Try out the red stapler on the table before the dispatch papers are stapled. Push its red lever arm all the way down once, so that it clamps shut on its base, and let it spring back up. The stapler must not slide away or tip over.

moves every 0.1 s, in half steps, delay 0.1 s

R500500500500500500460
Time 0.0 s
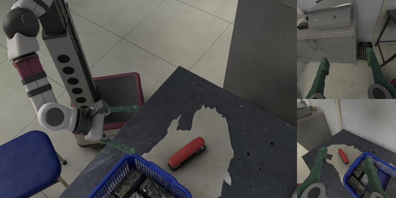C555 R479698362587549508493528404100e411644409 L537712601577552463459496409100e437697627

R515514505502504500460
R541536510504512501460
R563554515505518503500
R572560522505520503500
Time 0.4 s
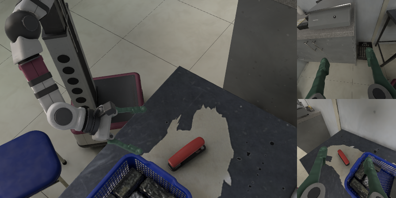C555 R485704363587549504487530405097e411646409 L537712601577552463459496409100e437697627

R575560527505522503460
R576560529505526503460
R574560529505528503460
R571562528505530505460
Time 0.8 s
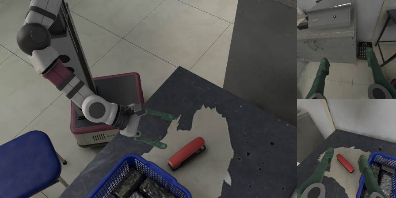C555 R502717370586550490470533411064e414658410 L537712601577552463459496409100e437697627

R568562524506532507460
R562560524506534509460
R554558521507534513460
R544554517507532515467
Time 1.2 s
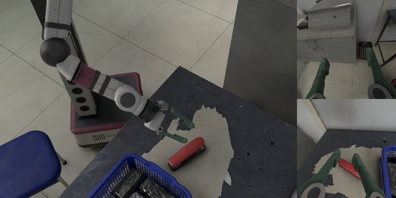C555 R517731375578555472448535422028e422677417 L537712601577552463459496409100e437697627

R534550515506530517500
R525546513504530520500
R520540510503528524500
R514532507501526524500
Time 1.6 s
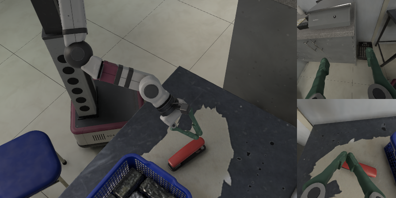C555 R524741378565565460429531436000e434689425 L537712601577552463459496409100e437697627

R508524507501522522500
R503514504502516518500
R500506500500510510500
R498502500
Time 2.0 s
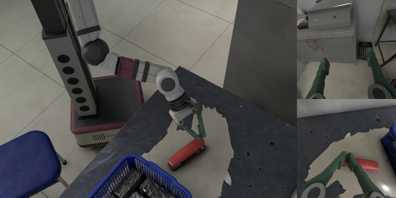C555 R527746380545575451415518450000e446693430 L537713601577552463459496409100e437697627

hold
hold
R500504500
R500522498
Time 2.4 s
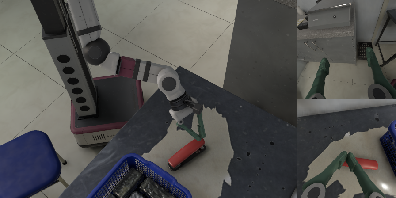C555 R526746380544575450415517451000e447694431 L537712601577552463459496409100e437697627

R500542498
R502548500
R502546500
R500538500
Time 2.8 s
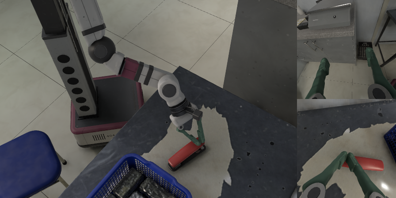C555 R527755379544575450415517450000e450696434 L537712601577552463459496409100e437697627

R496538499
R496542499
R495542497
hold
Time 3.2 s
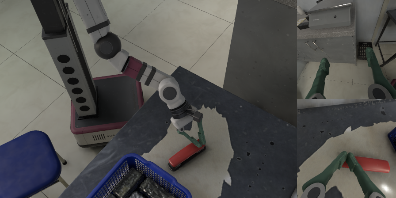C555 R527758380545574450415517450000e455697438 L536713602577552463459496409100e437697627

R493534495
hold
hold
R493494495505504503540
R491452496505504503540
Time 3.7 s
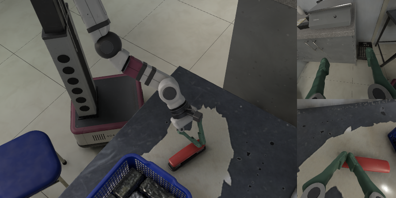C555 R527759380545573449416517449000e456697438 L536713603577552463459496409100e437697627

R489424504504502501540
R485406517502500500540
R472402534500498500540
R466412542500498500540
